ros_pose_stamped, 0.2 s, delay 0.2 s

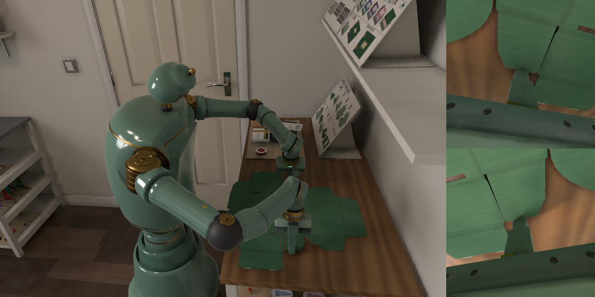R 540 -226 19, 1 -23 -97, 100 1 1, 0. L 543 157 19, 1 23 -97, -100 1 -1, 0. Base. Camera 485 -972 845, -16 85 -51, 99 15 -7
right_pose: {position: {x: 0.5402, y: -0.2257, z: 0.0193}, orientation: {x: 0.700, y: 0.704, z: -0.080, w: 0.085}}
right_gripper: {position: 0.0000}
left_pose: {position: {x: 0.5432, y: 0.1575, z: 0.0189}, orientation: {x: -0.699, y: 0.706, z: 0.079, w: 0.086}}
left_gripper: {position: 0.0000}
base: {forward: 0.0000, left: 0.0000, turn_left: 0.000}

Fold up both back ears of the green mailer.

right_pose: {position: {x: 0.5271, y: -0.2093, z: 0.0310}, orientation: {x: 0.694, y: 0.697, z: -0.129, w: 0.126}}
left_pose: {position: {x: 0.5300, y: 0.1515, z: 0.0305}, orientation: {x: -0.692, y: 0.698, z: 0.126, w: 0.131}}
